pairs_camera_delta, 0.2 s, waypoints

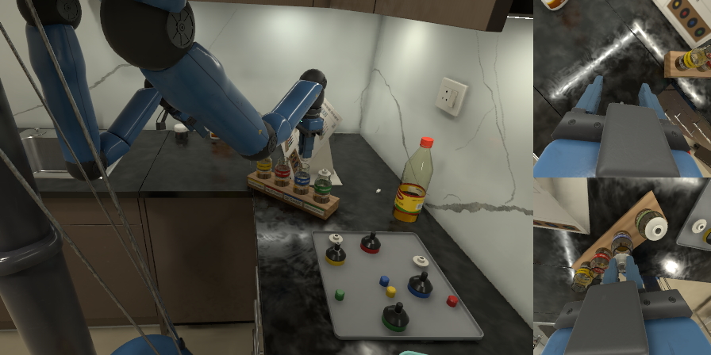R 124 -81 1052, -4 87 48, 40 46 -79, 17. L -250 -172 1182, 40 51 76, 70 37 -61, 66. Base. Camera 616, 5 -88 -48

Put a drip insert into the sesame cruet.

R: position x=+0 y=+6 z=+2 rotation rx=+0.0 ry=-0.1 rz=-0.1 grip=-4 | L: position x=+0 y=+0 z=-1 | base forward=+0 left=+0 turn_left=+0.0
